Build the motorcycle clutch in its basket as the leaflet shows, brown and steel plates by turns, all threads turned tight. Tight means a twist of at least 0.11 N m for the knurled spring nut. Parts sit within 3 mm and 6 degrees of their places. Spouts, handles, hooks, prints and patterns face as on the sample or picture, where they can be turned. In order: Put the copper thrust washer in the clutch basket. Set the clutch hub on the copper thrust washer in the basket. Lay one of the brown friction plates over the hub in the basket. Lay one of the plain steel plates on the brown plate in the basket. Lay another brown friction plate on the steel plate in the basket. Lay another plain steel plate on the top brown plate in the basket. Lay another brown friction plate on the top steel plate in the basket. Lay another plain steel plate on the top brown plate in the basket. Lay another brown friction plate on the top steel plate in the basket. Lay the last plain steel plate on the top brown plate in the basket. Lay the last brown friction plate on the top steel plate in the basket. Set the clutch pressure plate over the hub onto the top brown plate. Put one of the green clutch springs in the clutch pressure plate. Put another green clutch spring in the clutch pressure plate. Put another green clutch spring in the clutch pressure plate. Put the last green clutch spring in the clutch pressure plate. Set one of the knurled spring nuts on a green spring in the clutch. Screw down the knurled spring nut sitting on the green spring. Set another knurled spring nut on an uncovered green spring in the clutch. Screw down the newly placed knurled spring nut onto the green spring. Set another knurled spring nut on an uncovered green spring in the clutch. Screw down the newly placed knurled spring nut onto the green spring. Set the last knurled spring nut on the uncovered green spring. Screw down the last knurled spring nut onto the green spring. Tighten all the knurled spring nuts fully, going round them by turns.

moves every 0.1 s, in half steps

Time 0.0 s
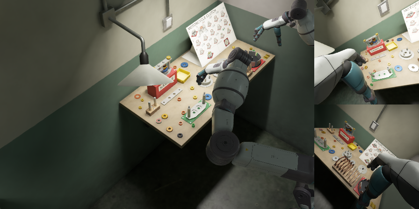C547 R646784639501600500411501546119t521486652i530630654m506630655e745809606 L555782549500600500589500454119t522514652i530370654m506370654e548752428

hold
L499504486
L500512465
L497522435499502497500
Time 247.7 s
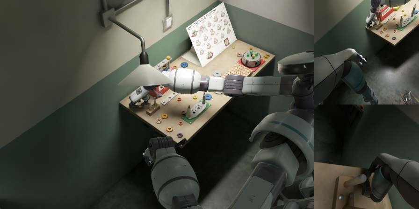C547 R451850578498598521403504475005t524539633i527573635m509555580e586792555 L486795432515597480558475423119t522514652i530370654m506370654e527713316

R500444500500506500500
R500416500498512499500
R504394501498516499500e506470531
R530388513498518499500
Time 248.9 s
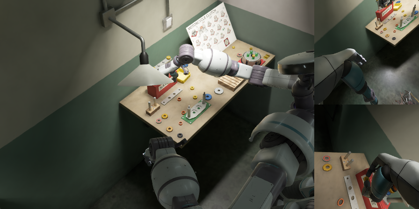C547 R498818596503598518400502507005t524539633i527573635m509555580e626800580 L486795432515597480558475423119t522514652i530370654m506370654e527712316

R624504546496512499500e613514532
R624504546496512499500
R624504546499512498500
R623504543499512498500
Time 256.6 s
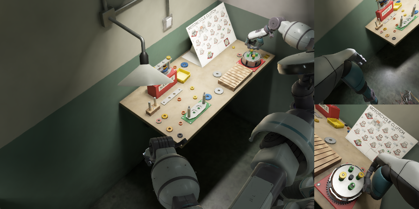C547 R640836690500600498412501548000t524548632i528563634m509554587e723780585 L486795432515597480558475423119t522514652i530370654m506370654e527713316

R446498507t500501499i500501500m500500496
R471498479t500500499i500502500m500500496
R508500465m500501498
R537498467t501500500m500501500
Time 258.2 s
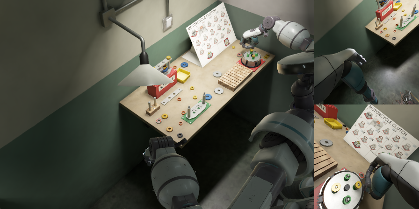C547 R634836692501600499412501548000t524550631i529564635m509556579e717782588 L485795432515597480558475423119t522514652i530370654m506370654e527713316

R508498465i500501500m500499500
R537498465t500498501m500498504
R551502467t503499500i501498498m500498507
R554504470t504503499i501494496
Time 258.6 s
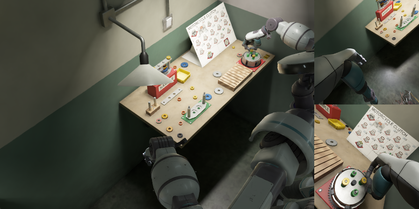C547 R639836686501600499412501548000t520550631i529566636m509555581e727778584 L486795433515597480558475423119t522514652i530370654m506370654e527713316

R552502469t505506497i502489493m500500501
R552504469m500501497
R538510482t501504498i499483491
R515510498i495489495m500501497
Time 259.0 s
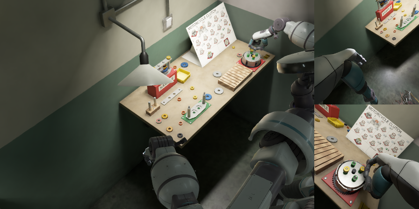C547 R649836685500600498414501550000t524552630i534564634m509555581e735773581 L486795433515597479558475423119t522514652i530370654m506370654e527713316

R480504511t502505498
R448498531i500492496
R428504540t503507498i499492496
R428506540t503507497
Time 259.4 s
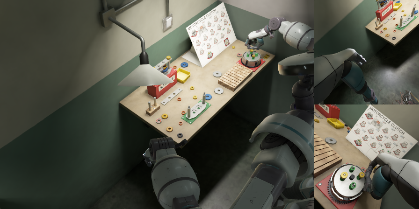C547 R640836689500600499412501548000t523551631i530563634m509556579e723780585 L486795432515597480558475423119t522514652i530370654m506370654e527713316

R447502512t503505498i500494497m500501498
R471496479t502500500i501498499m500501497
R507494462t502497501i501501500m500500499e542484485
R537498465m500499503
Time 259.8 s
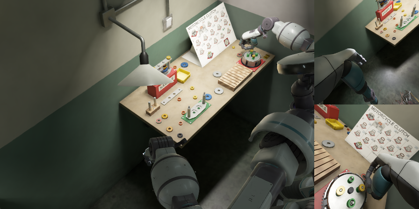C547 R634836688501600499412501548000t521551631i529565636m509557577e721781586 L485795432515597480558475423119t522514652i530370654m506370654e527713316

R552502469i500501499m500498505
R557508468t504499500i501496497m500499506
R557510466t504502499i501492495m500499503
R554508470t503504498i502485493m500500499
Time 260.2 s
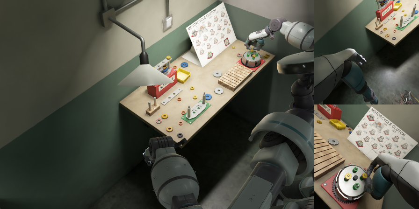C547 R643835684500600500412500548000t524551630i528577638m509555583e732774582 L485795432515597480559475423119t522514652i530370654m506370654e527713316

R545512488t502505498i502477490m500501497
R523514507i501480491
R486506521m500501498
R451498534t502506498
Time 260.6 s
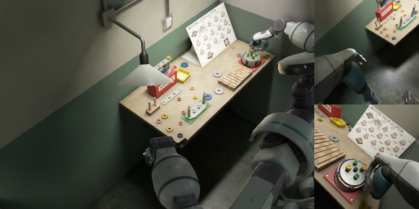C547 R649836685500600499412501548000t524551630i530565635m509556580e732775582 L486795432515597480558475423119t522514652i530370654m506370654e527713316

R429502538
R427504537m500500499
R444500513t501503499i499494496m500501497
R468498482t500498502i498499499
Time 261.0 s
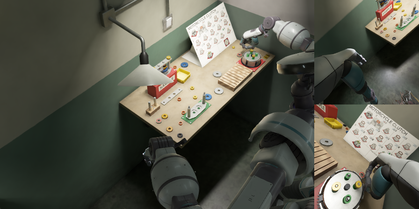C547 R634837692501600498412501548000t524551630i530565636m509556578e718781588 L485795433515597480558475423119t522514652i530370654m506370654e527713316

R504498464t500497502i499500499m500500501
R535498464m500498504
R553502467m500498506
R559508469t503496502i501496498m500499505e565464475
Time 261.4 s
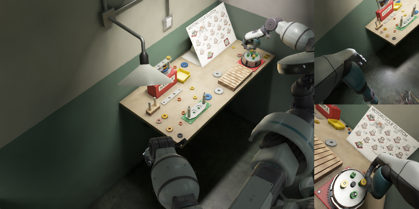C547 R638836686501600499412501548000t521553630i528568636m509555581e726778585 L485795432515597480558475423119t522514652i530370654m506370654e527713316

R557508466t503499500i501492496
R557504468t504503498i502486492m499500500
R548508487t502506497i503477489m500500497
R530512504i501475488
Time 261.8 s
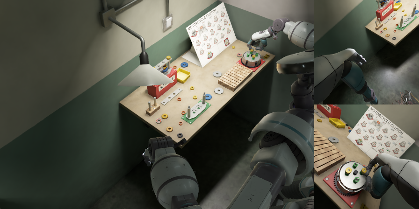C547 R648836684501600499413501549000t525554629i531570637m509555582e735771581 L485796433515597480558475423119t522514652i530370654m506370654e527713316

R515506506t501502500m500501497
Ri502490494m500501498
Rt501506498i499490494
hold
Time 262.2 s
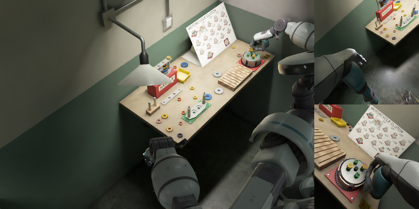C547 R651837684500600499412501548000t524551631i528565635m509556579e735773581 L486795432515597480558475423119t522514652i530370654m506370654e527713316

R499500502t502505498i502492495m500500498
Rt501500500i501497497m500501497
R500498500t501498501i501499498m500500498
R499494498t500491502i499507500m500499505
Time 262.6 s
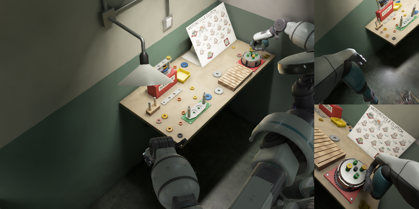C547 R650837685500600499412501548000t524550631i528565635m509556577e734773581 L486795432515597480558475423119t522514652i530370654m506370654e527713316

R497498510502508499500t500483504i498517500m500499509
R496510534505520497500t500482502i498520500m500499513
R494522559506532493500i498514500m500499511
R493532577507542491500m500500507
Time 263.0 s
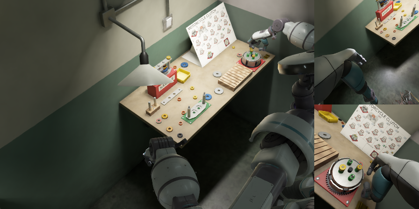C547 R650838691503600501419502559017t524532633i526584635m509554590e731774583 L486795432515597480558475423119t522514652i530370654m506370654e527713316

R490536585509548492500t500499500i499501500
R490536585511548491500
R491530574511542491500
R492522556510530493500i500499500
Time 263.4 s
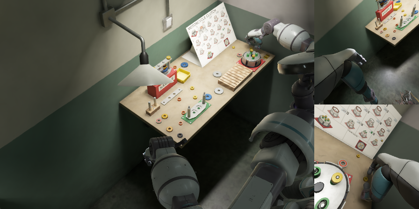C547 R648845709510599504444502583018t524531633i526585635m509555592e715782588 L486795432515597480558475423119t522514652i530370654m506370654e527713316

R496514534508518494500t501501500
R499506516505510497500
hold
hold
